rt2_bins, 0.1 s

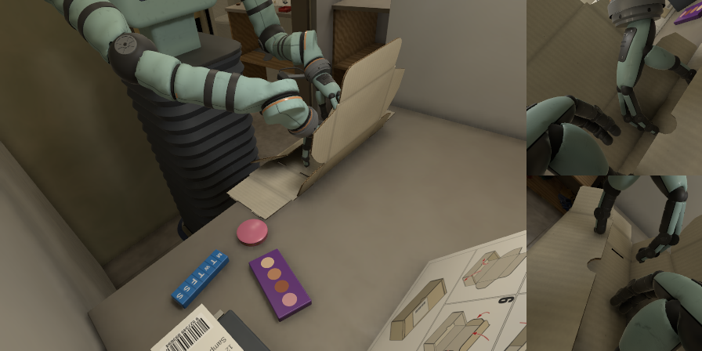R 518 39 854, 1 1 -100, 25 97 1, 67, tips 14 -1 104, 18 78 105, 3 80 105. L 483 121 895, 30 -9 -95, -92 25 -31, 46, tips 13 -10 105, 17 -69 105, 3 -68 105. Base. Camera 895 -400 1286, -63 44 -63, 65 75 -12

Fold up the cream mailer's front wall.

0 128 128 128 128 128 128 45 128 129 129 128 128 128 128 128 128 123 128 135 125 117 128 123 128 128 128 128 128 128 128 128 128 128 128 128
